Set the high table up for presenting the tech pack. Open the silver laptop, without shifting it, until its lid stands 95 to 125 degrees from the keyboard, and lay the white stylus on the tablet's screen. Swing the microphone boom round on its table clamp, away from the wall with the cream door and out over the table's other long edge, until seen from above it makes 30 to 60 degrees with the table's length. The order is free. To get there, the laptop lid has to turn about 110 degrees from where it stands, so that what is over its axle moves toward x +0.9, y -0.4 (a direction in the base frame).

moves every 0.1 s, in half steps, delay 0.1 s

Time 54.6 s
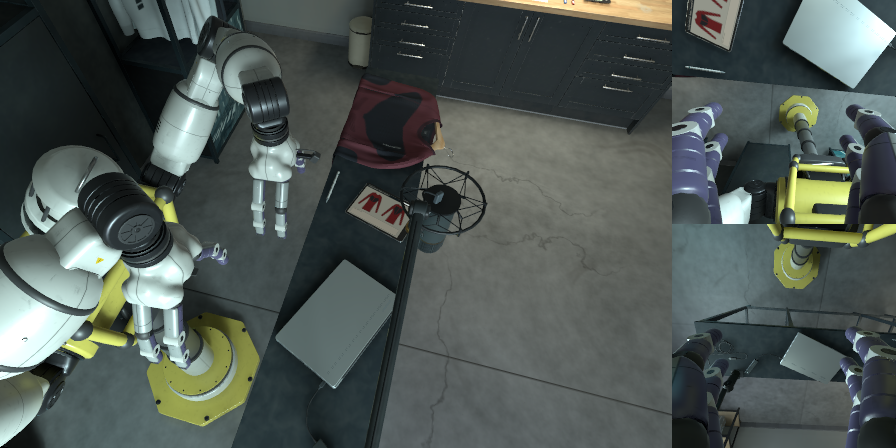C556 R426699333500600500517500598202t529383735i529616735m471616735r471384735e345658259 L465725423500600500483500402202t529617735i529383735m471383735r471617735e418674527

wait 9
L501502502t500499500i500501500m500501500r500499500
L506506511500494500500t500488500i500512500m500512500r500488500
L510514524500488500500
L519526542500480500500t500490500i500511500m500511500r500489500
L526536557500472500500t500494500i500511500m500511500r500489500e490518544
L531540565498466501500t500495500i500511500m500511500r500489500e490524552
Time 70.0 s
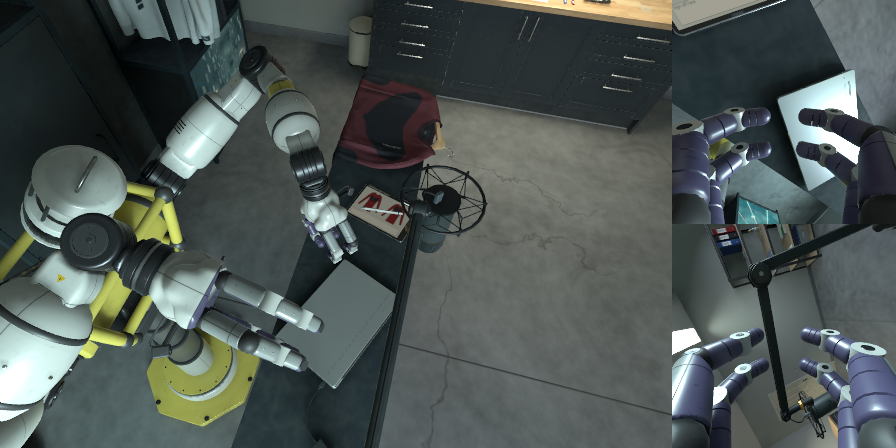C556 R490657300590530468482592535065t529453734i529543734m471543734r471456734e347669239 L501782413523595478554469422040t529533711i529467710m471467710r471533710e442708543

R540492480484482484500 L435516416485474499500
R525496487490488489500 L437520416485476499500
R512498498495492491500 L440528417487480498500e508466442
R506500498498496494500 L442538418489486499500e509466434
L453546430494494500500
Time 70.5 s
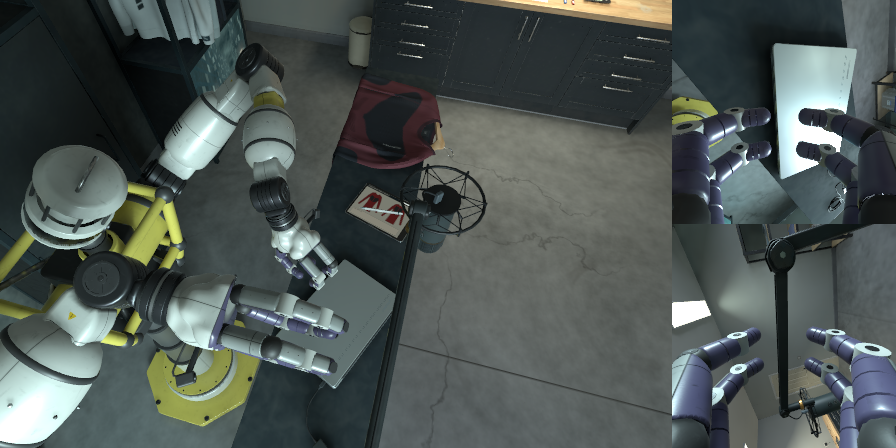C556 R498655297596518476488597522075t529450734i529550735m471550735r471450735e347676230 L485787390533591475569459441040t529533711i529467710m471467710r471533710e443697529

L465554440496498499500
L477552459
L489540474
L496524489
L501512496
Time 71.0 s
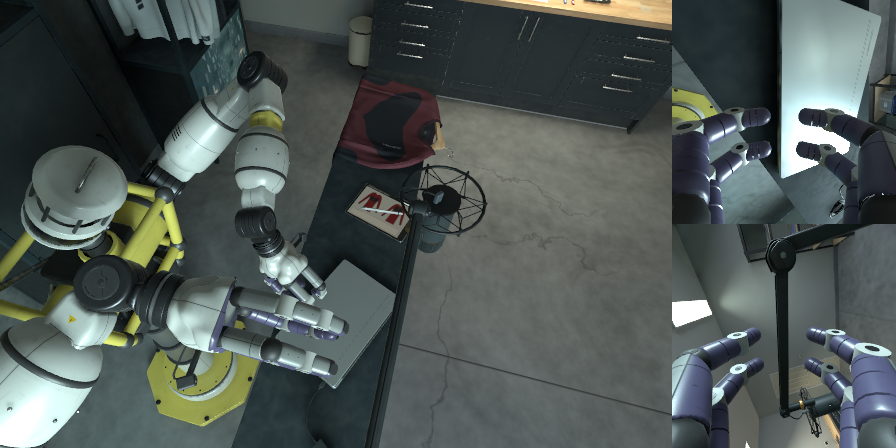C556 R498655297596517477488597522075t529450734i529550735m471550735r471450735e347677229 L478799378534591475571458444040t529533711i529467710m471467710r471533710e447693514

hold
L500502500
hold
hold
hold
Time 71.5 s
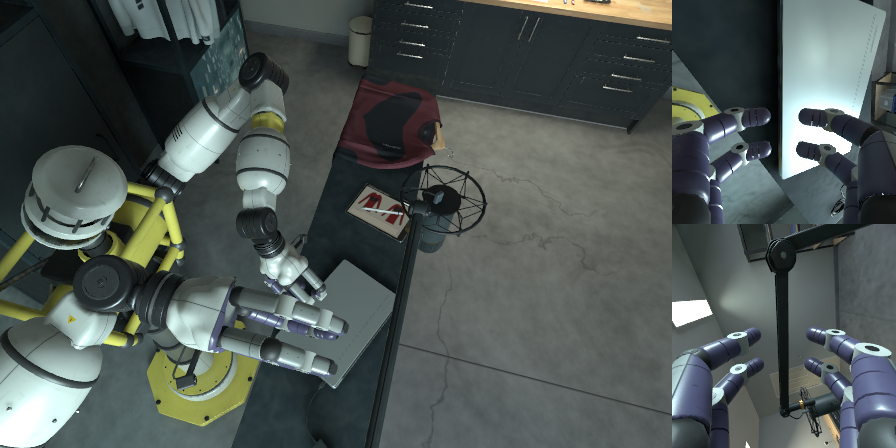C556 R498655297596517477488597522075t529450734i529550735m471550735r471450735e347677229 L478800378533590474571457443040t529533711i529467710m471467710r471533710e448695514

L501508497
L505516496
L510522492
L515522488
L518518485e508502480
L518510485
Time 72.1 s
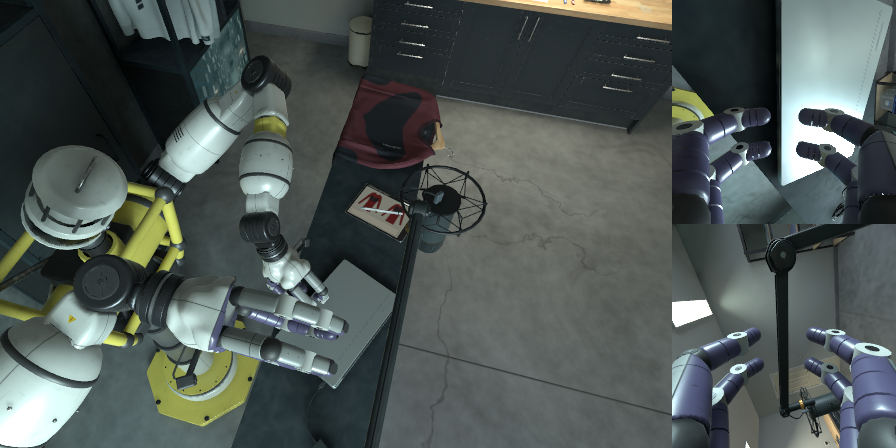C556 R498655297596517477488597522075t529450734i529550735m471550735r471450735e347677229 L480804376533591474571458443040t529533711i529467710m471467710r471533710e450696512

L514502487
L511500490
L508500493
L505500496
Li500501500
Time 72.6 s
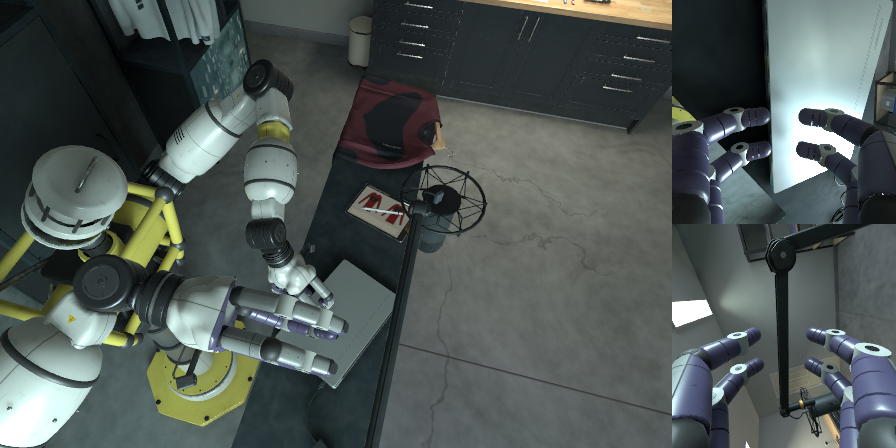C556 R498655297596517477488597522075t529450734i529550735m471550735r471450735e347677229 L484806373533591474571458443041t529533711i529467710m471467710r471533710e452697509

Lm500501500
hold
Li500502501m500501501
hold
L504498499m500502500
L504494499m500502500
L504492499i500503499
L501490497
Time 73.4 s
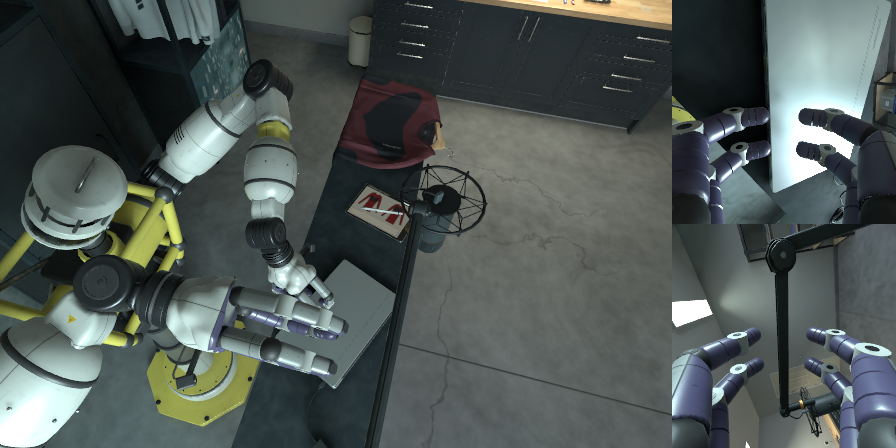C556 R498655297596517477488597522075t529450734i529550735m471550735r471450735e347677229 L484805373533591474571458443042t529533711i529466712m471466712r471533710e451697509

L501490497m500503499
L504490499i500504498
L502486499m500503498
L502478499
L502472499499498498500
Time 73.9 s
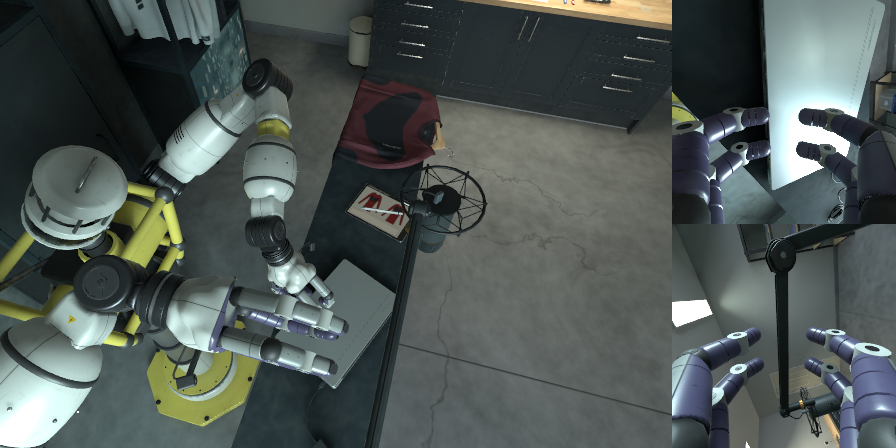C556 R498655297596517477488597522075t529450734i529550735m471550735r471450735e347677229 L484803373533590473570457443041t529533711i529466712m471466712r471533710e451696509

L504466499497498497500i500504498
L504456499496500493500m500504498
L505448496493500492500i500504497e479482518
L508436493490500489500m500504497e474478522
L513424489489500487500i500504497e474480524
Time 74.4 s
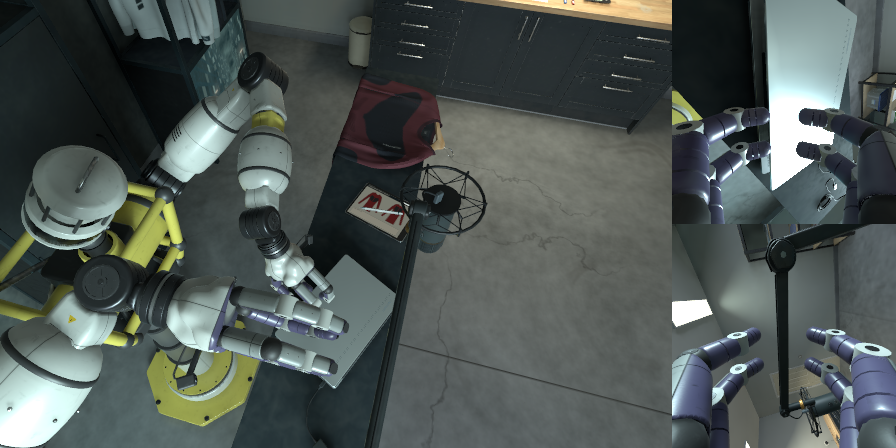C556 R498655297596517477488597522075t529450734i529550735m471550735r471450735e347677229 L485792373538587470569451446041t529533711i529467711m471467711r471533710e448693512

L520414485488500483500i500504498e474480522
R500500500 L525412481485500482500e475482519
L531410474485500480500m500503499e480482515
L538416470485500480500e485486505
L546426461486500484500i500503499e492490494
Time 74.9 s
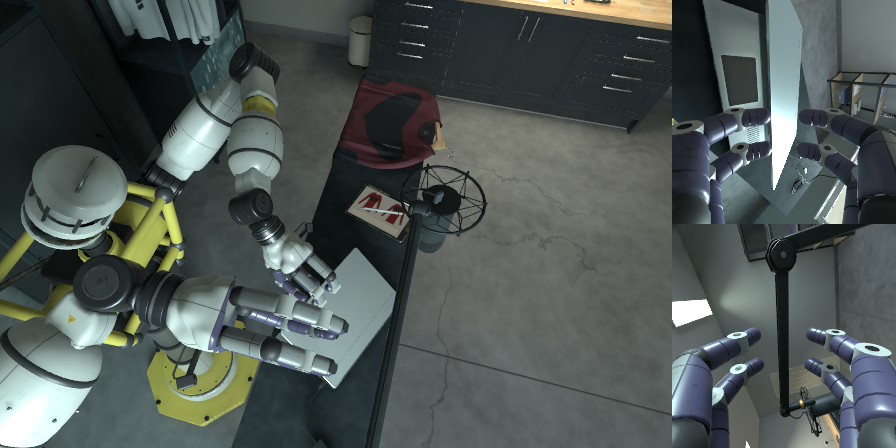C556 R498655297596517477488597522075t529450734i529550735m471550735r471450735e347677229 L492769367551576460559435453040t529533711i529468710m471468710r471533710e441688517

L553432456488500485500e501494485
L560442452489500487500i500502500m500502500e508496474
L565452448490500489500e512498466
L568462445492500490500e517502458
L572470444492500488500i500501500e520506455
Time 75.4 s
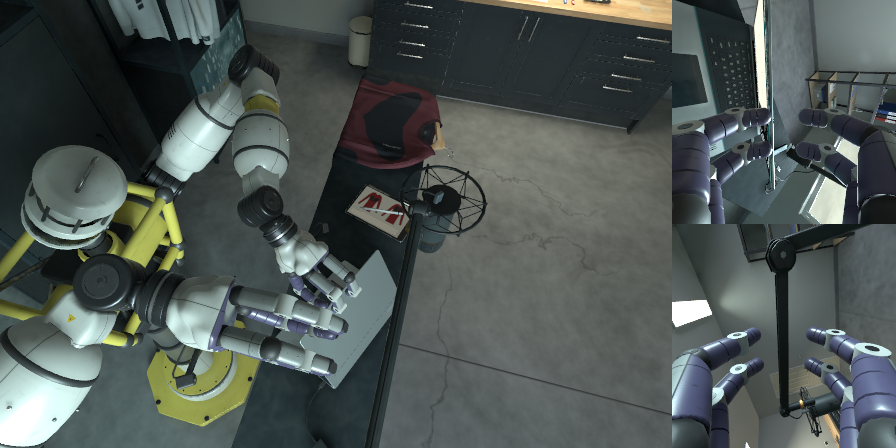C556 R498655297596517477488597522075t529450734i529550735m471550735r471450735e347677229 L508753354559566454552425459039t529533711i529469710m471469710r471533710e442686511

L575478440490500489500m500500501e522508454
L575484440490500489500i500500501e524512454
L575492440489500487500e525516451
L573498443491500486500i500499501m500500501e525520451
L567506448492500490500m500499500e526522453
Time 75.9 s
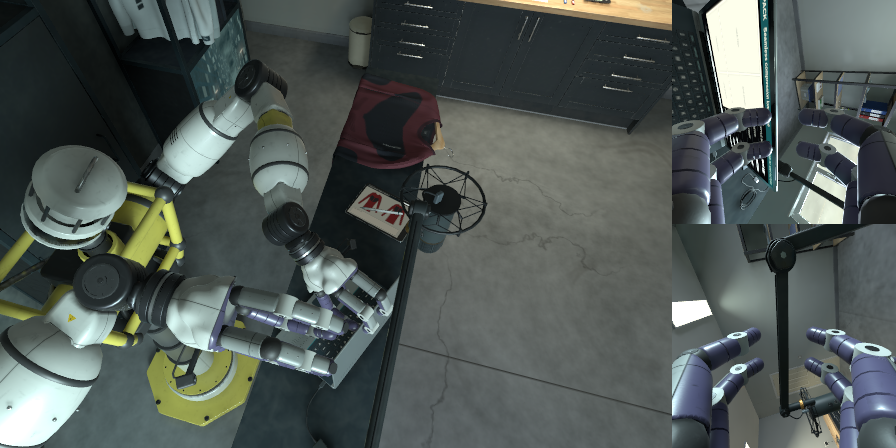C556 R498655297596517476488597522075t529450734i529550735m471550735r471450735e347677229 L528748338563559450546420463039t529533711i529469710m471469710r471533710e448689497

L560510454493500492500m500499500e524522458
L548514462i500499500e519520464
L539514472e516516471
L527512480
L517508488
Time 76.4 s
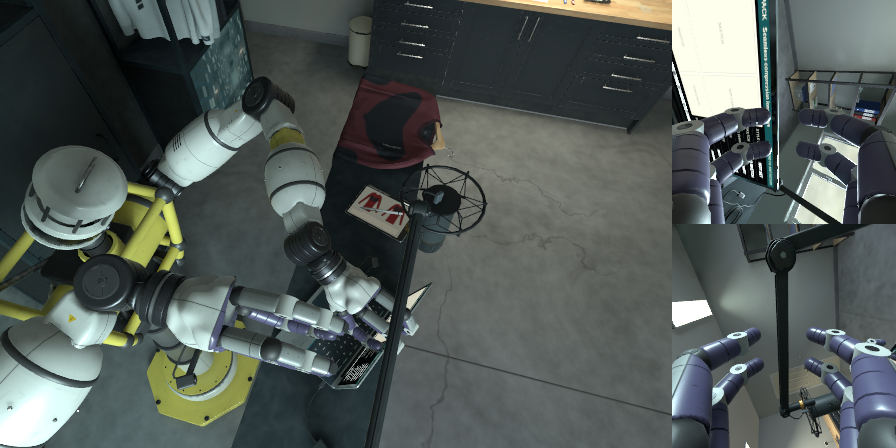C556 R498655297596517477488597522075t529450734i529550735m471550735r471450735e347677229 L542750328565556448544417465040t529533711i529468710m471468710r471533710e454694485

L508506493i500499501
L503502497m500499500
hold
hold
Rt500511500i500489500m500489500r500511500 L487502513
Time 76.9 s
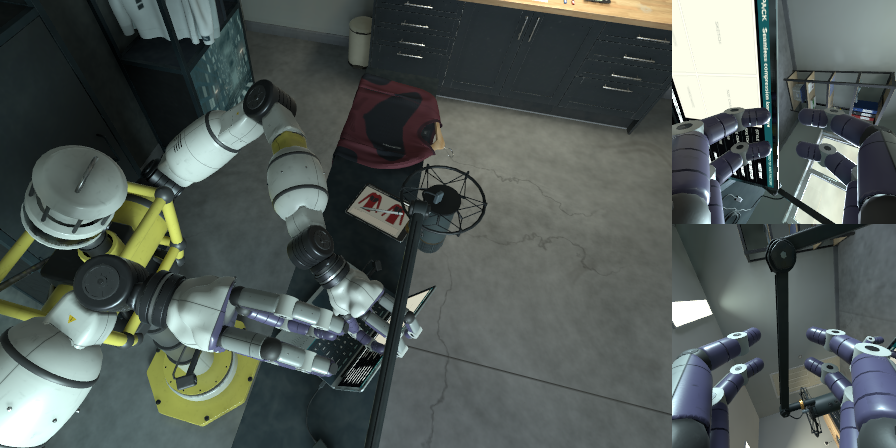C556 R498655297596517477488597522075t529450734i529550735m471550735r471450735e347677229 L543751326565555448543416466040t529533711i529467711m471467710r471533710e455695483

Rt500506499i500490498m500490498r500510498 L471502527
Rt500503500i500496500m500496500r500504500 L454500550500500500500
Rt500504500i500497500m500497500r500504500 L441502569503500503500e475482570
Rt500510498i500487497m500487497r500513497 L436506583504500505500i500500499e471482582
Rt500503500i500497500m500497500r500503500 L437508587e472488586
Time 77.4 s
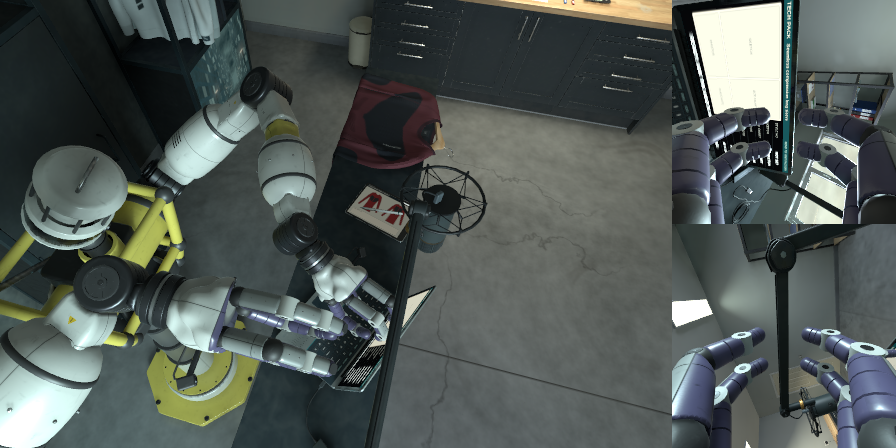C556 R498655297596517477488597522056t529459734i529541734m471541734r471460734e347677229 L532751338566555448543416466040t529533711i529467711m471467710r471533710e452693494

R508502499t500506499i500490498m500490498r500510498 L441512594504500507500e471494593
R518504498t500498502i500505502m500505502r500495502 L447514597e470500591
R534506495 L450516600507500508500e469506593
R545508491 L452514601e465512595
R552508491 L457516603507500508500e463518595
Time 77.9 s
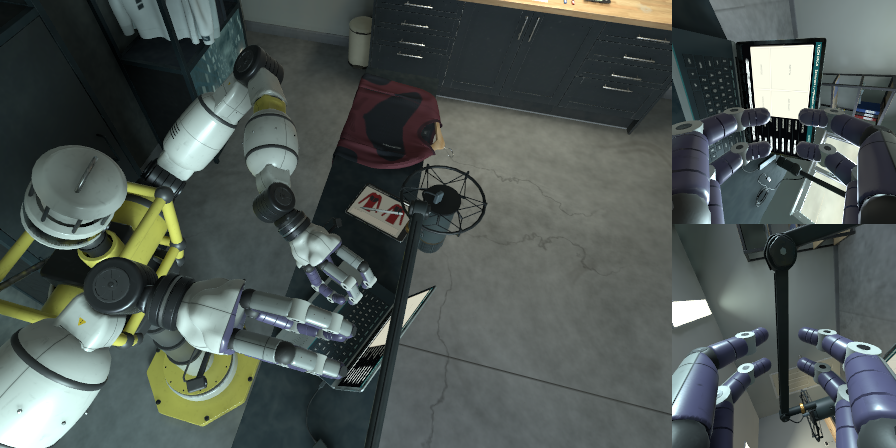C556 R503656296596517477488597522050t529462735i529537734m471537734r471463734e349677229 L517754364564557449544418464040t529533711i529467710m471467710r471533710e444692519

R552508491 L459516603e461522596
R556508489 L460516605504500507500e459528597
R554510492 L462518606504500507500e457534595
R552510491 L467520607507500508500e456542593
R549508489 L468518604e455548590
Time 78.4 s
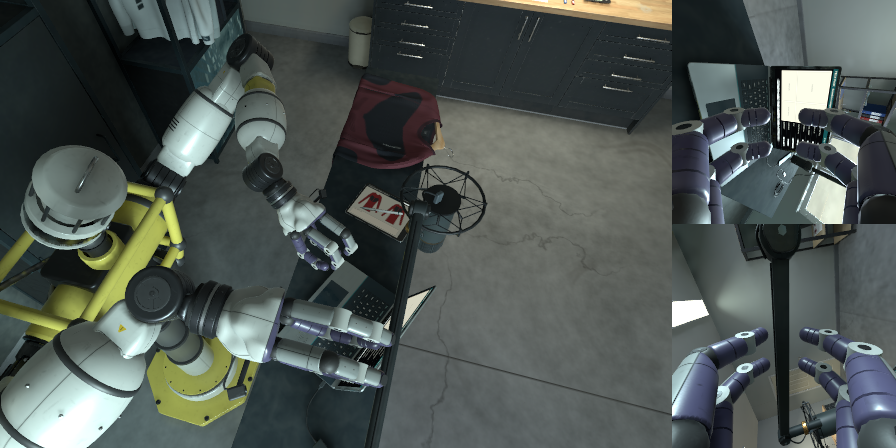C556 R518659294596518477487597522051t529462735i529538734m471538735r471462735e358679232 L505758392563560450547420462040t529533711i529467710m471467710r471533710e433700547

R543506489 L469518601504498507500e452552588
R533506493 L474516596504498507500e455552577
R523504494 L479514575
R513502495 L489510548
R507502496 L495506523m500501500
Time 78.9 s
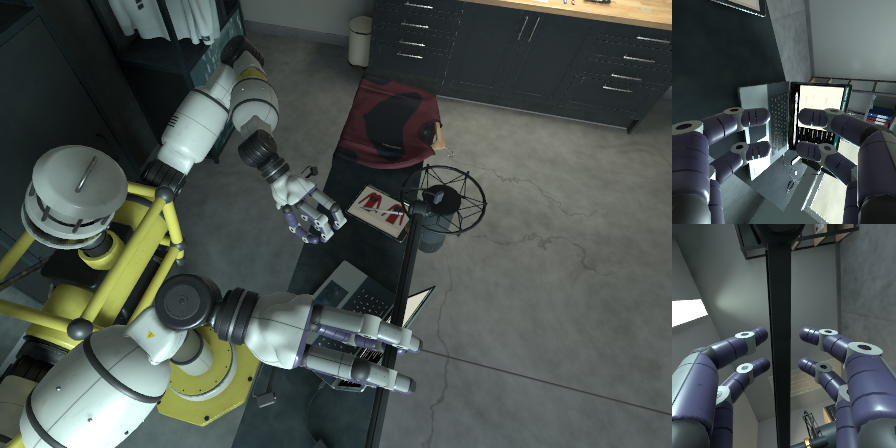C556 R527660292596517477488597522051t529462735i529538735m471538735r471462735e364681235 L498762415561562451549422461040t529533711i529467710m471467710r471533710e420715570

hold
hold
R499500498
Rt500507500i500494500m500494500r500506500 L501500502503500501500
Rt500513500i500488500m500488500r500512500
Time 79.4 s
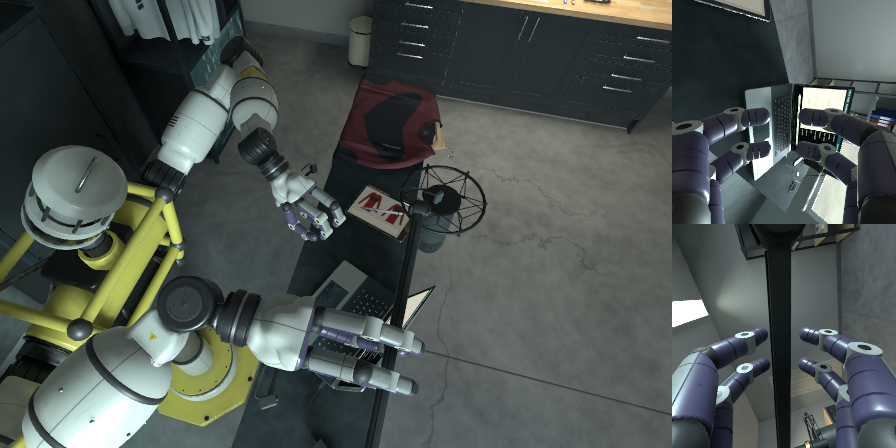C556 R528660291596517477488597522051t529462735i529538735m471538735r471462735e364681235 L498763417560564452550423460040t529533711i529467710m471468710r471533710e419717572

R500500500t500513500i500488500m500488500r500512500
Rt500513500i500488500m500488500r500512500
Rt500506500i500490500m500490500r500505500
Rt500505500i500495500m500495500r500505500
Rt500502499r500502499
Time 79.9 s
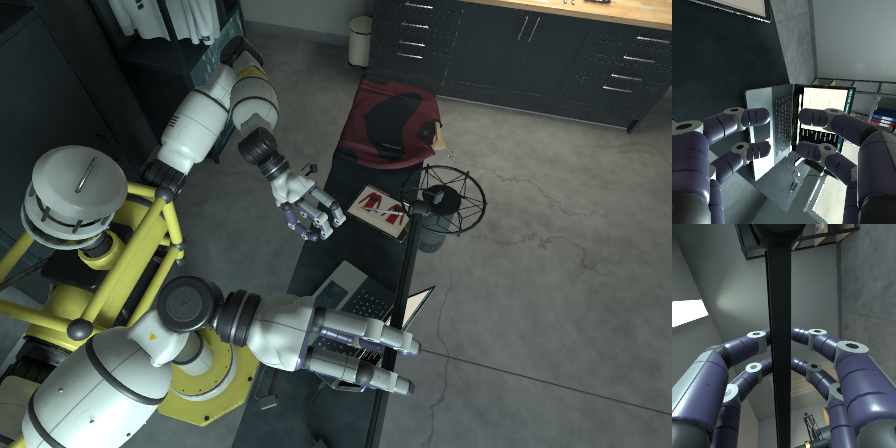C556 R528660291596517477488597522015t529480735i529521735m471521735r471477735e364681235 L498763417560564452550423460040t529533711i529467710m471468710r471533710e419716571

Rt500506498i500494498m500494498r500508498
Rt500509496i500488495m500488495r500513495
R498500501t500511496i500486494m500486494r500515495
R492500503500498500500t500498501i500503502m500503502r500497502
R485502505500494500500t500496502i500509505m500507504
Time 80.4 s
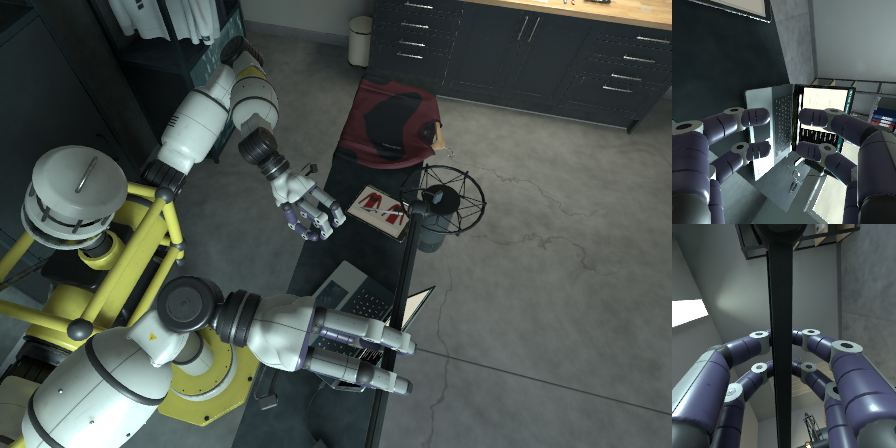C556 R528660291596517477488597522000t529486733i529510730m471511731r471489731e364681235 L498763417560564452550423460040t529533711i529467710m471468710r471533710e419716571

R479502505500490500500t500495502i500510505
R474500505500486500500i500503501
R468500507502482499500
R460500507502480499500t500502499e463522454
R453500506500476500500t500503499e459524449
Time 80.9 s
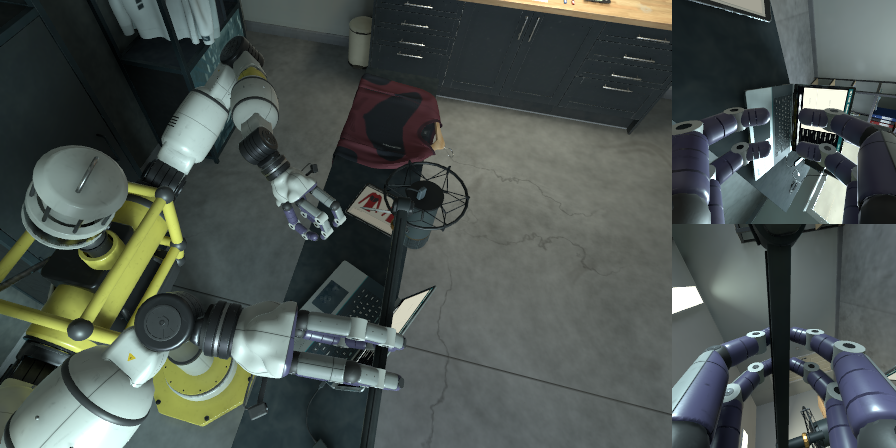C556 R522661293598517488486597521015t529478736i529519735m471518735r471480735e360685227 L498763417560564452550423460040t529533711i529467710m471468710r471533710e419717572

R449500505501474502500t500504498r500502499
R448500503501472502500r500503499
R451500500501472502500t500504498
R451500498501472502500t500504499 L500500500
R452502495501472502500t500504499
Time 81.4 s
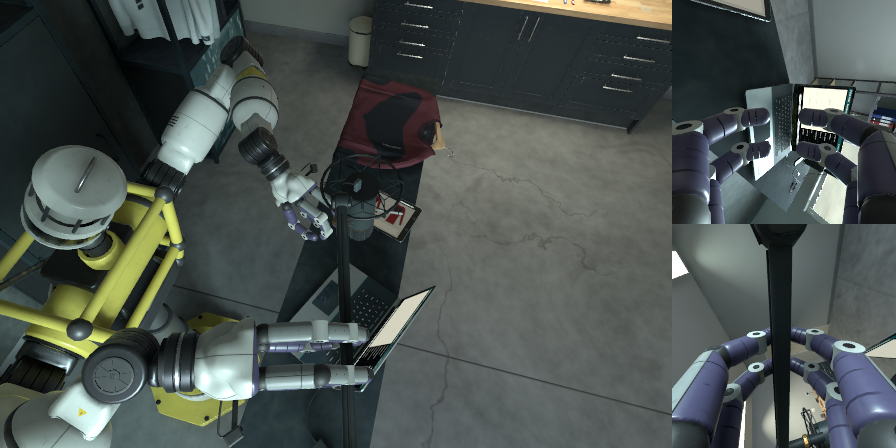C556 R509660295598517510481597516013t530480735i529518735m471518735r471481735e349693213 L497763417560564452550423460040t529533711i529467710m471468710r471533710e419717572

R451502494502474499500t500504499e463546454
R452500491502474499500t500505498r500502499
R456500490501474502500
R462502488501476502500r500502499
R464502487503480501500
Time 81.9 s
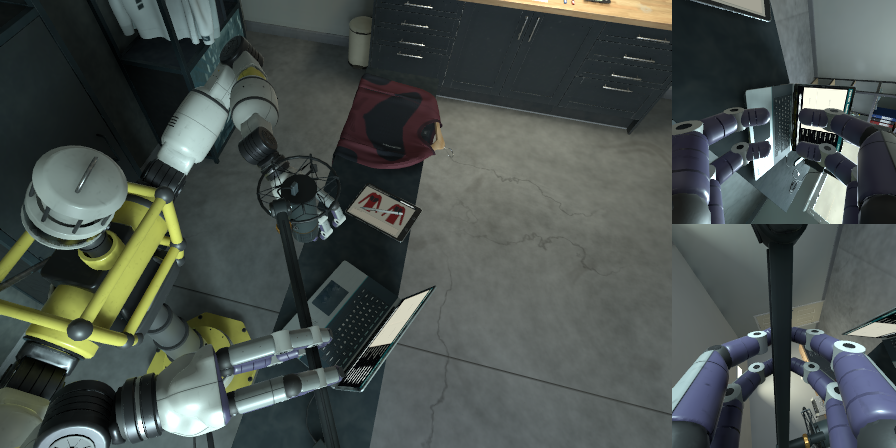C556 R496660294593517532478597512011t530482734i529518735m471518735r471482734e341705201 L498763417560564452550423460040t529533711i529467710m471468710r471533710e419717572

R468502486503480501500r500501500
R472502486500482500500
R476502487500484500500e492526484
R480502490501486502500
R482502489501488502500r500500501
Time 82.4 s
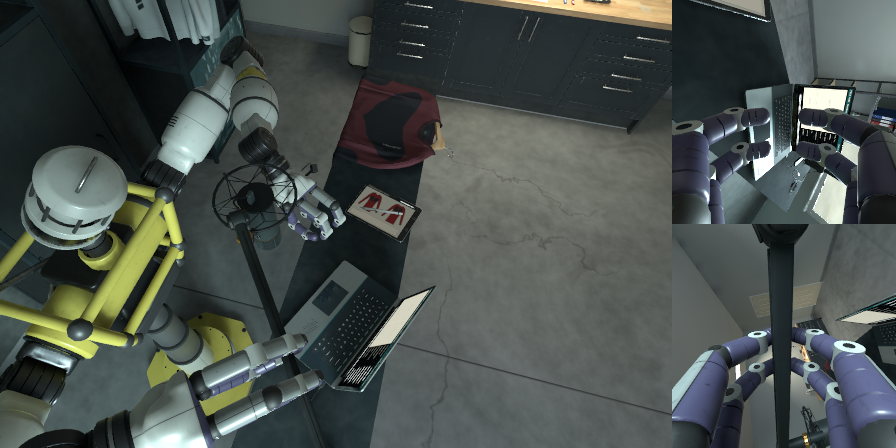C556 R488660291587517547477597508011t530482734i529518735m471518735r471482734e338714195 L498763417560564452550423460040t529533711i529467710m471468710r471533710e419717571

R484502491501490502500
R489500491
R492502494502496499500r500500499
R494502496500496500500
R496502495
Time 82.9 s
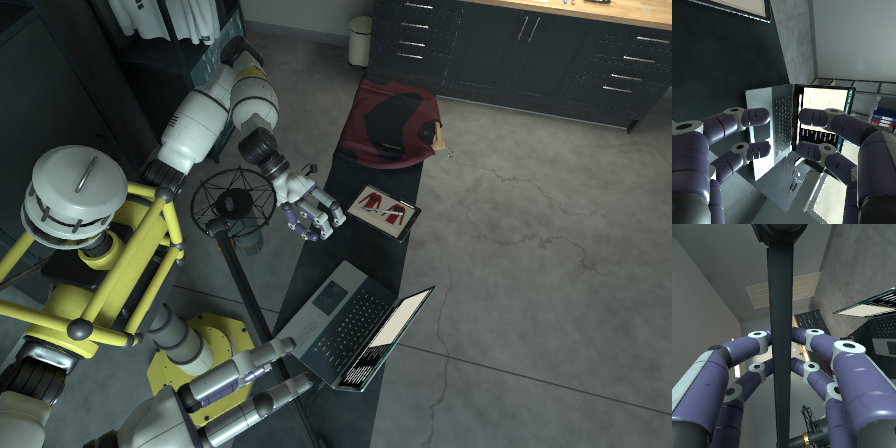C556 R484660290583517553476597507011t530482734i529518735m471518735r471482735e337718193 L498763417560564452550423460040t529533711i529467710m471468710r471533710e419716571

hold
Rt499503500
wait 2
Rt500497499i500505500m500506500r500495500
Rt501483499i500517500m500518500r500480500
Rt501475498i500521500m500522500r500477500
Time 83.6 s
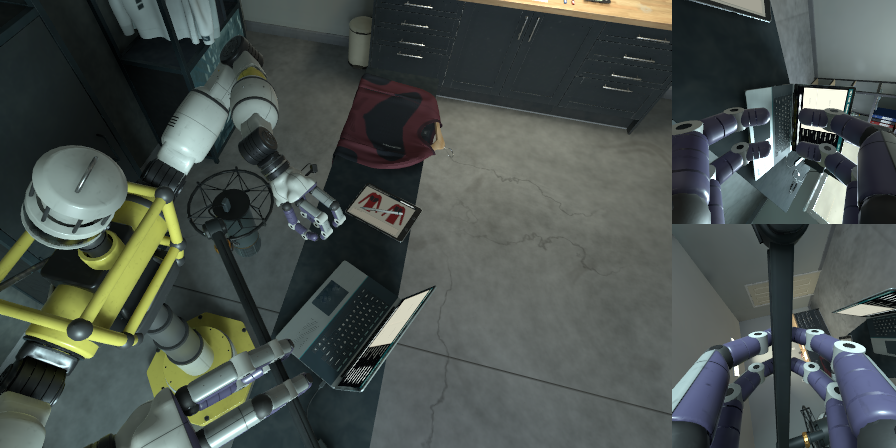C556 R484660289583517553476597506012t529481735i529519735m471519735r471481734e338719193 L498763417560564452550423460040t529533711i529467710m471468710r471533710e419717571

Rt500481500r500483500
Rt500493500r500493500
Rt500500501i500503500r500499500
R500500500
R492498496
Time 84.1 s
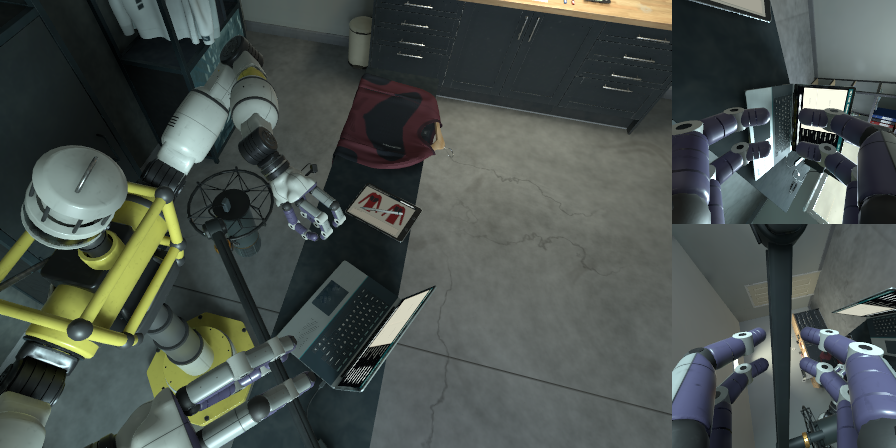C556 R484660289583517553476597506056t529459734i529540735m471541735r471459734e338719193 L498763417560564452550423460040t529533711i529467710m471468710r471533710e419717571

R482496489
R465492478
R450488466e463514485
R437486458500498500500e454516484
R430484456e452520483
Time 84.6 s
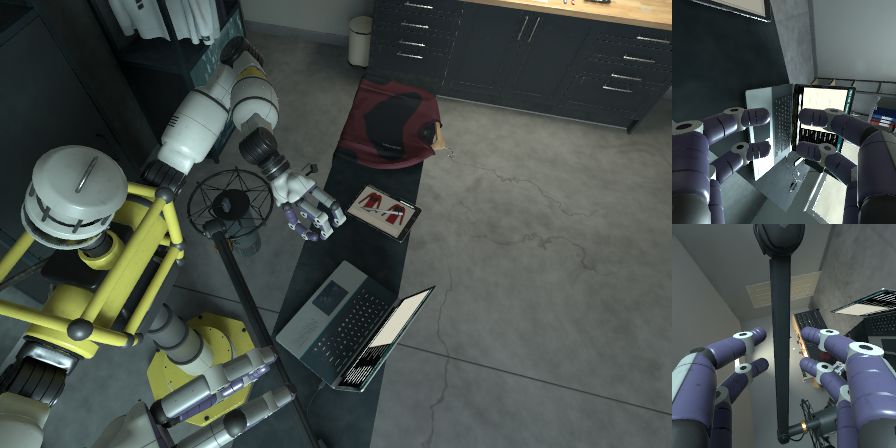C556 R475659284583517553476597507056t529459735i529541735m471541735r471459734e333721190 L498763417560564452550423460040t529533711i529467710m471468710r471533710e419717572

R430486456e457522485
R437488458e462518488
R448490467
R462490475
R481496488
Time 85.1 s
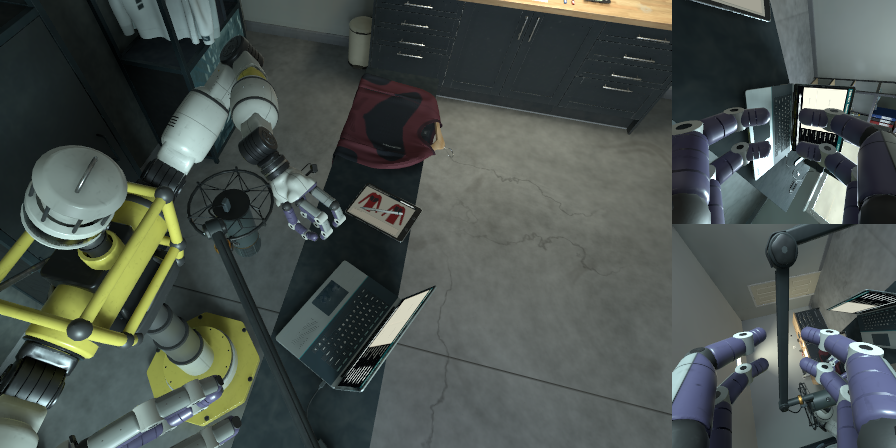C556 R458655273583516553477597507056t529459735i529541735m471541735r471459734e321727186 L497763417560564452550423460040t529533711i529467710m471468710r471533710e419717572

R494498496
R502500499
hold
hold
hold
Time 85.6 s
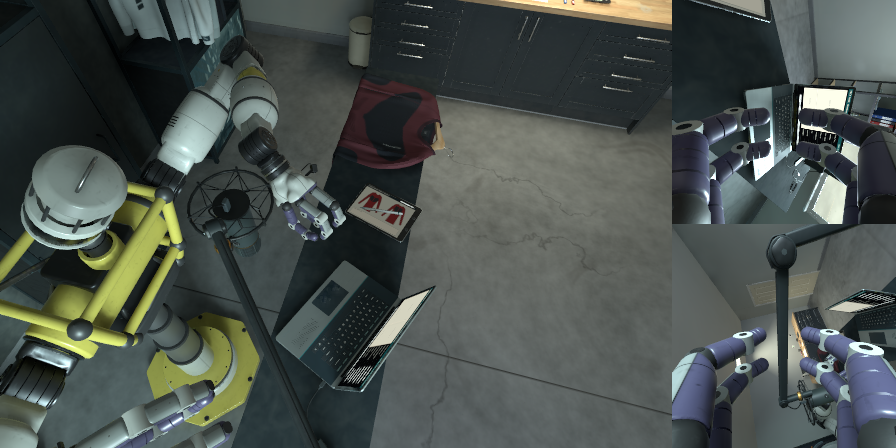C556 R457655272583517554476597506056t529459735i529541735m471541735r471459734e319728186 L498763417560564452550423460040t529533711i529467710m471468710r471533710e419716571

hold
hold
hold
hold
hold
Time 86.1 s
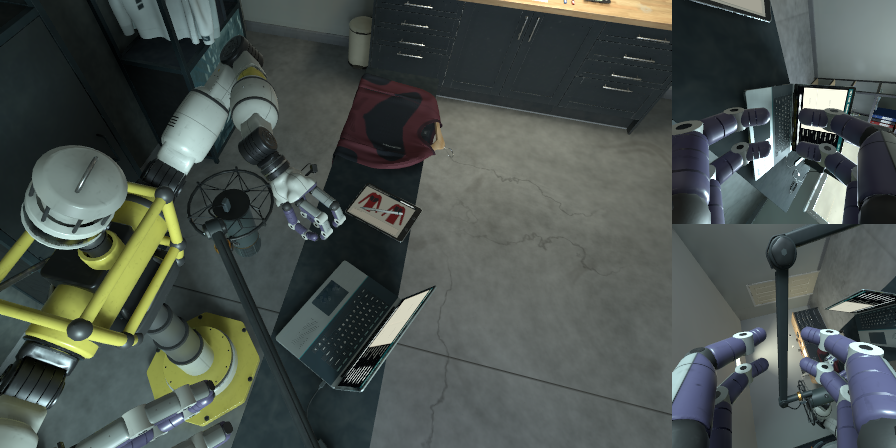C556 R457655272583517554476597506056t529459735i529541735m471541735r471459734e320728186 L498763417560564452550423460040t529533711i529467710m471468710r471533710e419716571

hold
hold
hold
hold
hold
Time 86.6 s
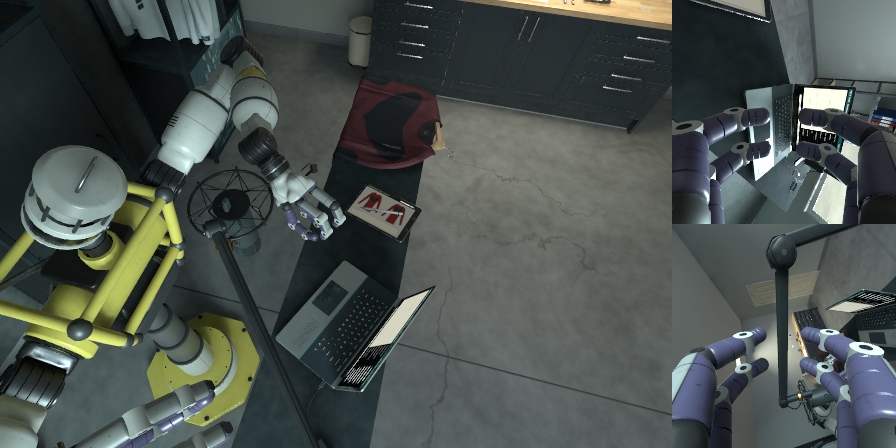C556 R457655272583517554476597506056t529459735i529541735m471541735r471459734e320728186 L498763417560564452550423460040t529533711i529467710m471468710r471533710e419716571

done
